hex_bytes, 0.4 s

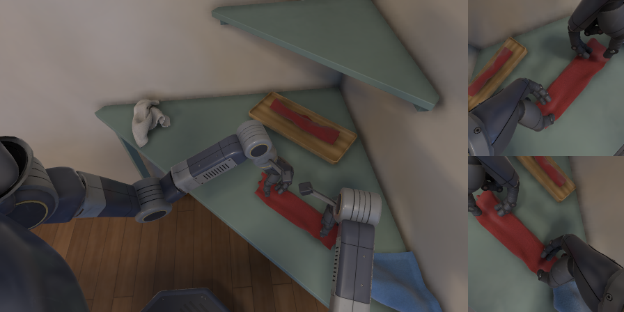R 207 733 294, -20 95 -23, 46 30 84, 26, tips 15 26 124, 24 67 125, 6 68 125, -10 40 66, -22 39 60. L 80 733 407, -20 95 -24, -82 -30 -49, 26, tips 15 -26 124, 23 -67 125, 6 -68 125, -10 -40 66, -22 -39 59. Base. Camera 776, -4 81 59, 100 5 0

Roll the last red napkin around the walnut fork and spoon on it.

7F5805818800800800B92800800800800800800800800800800800800800800800802805820800800800BAE800800800800800800800800800800800800800800800800800800
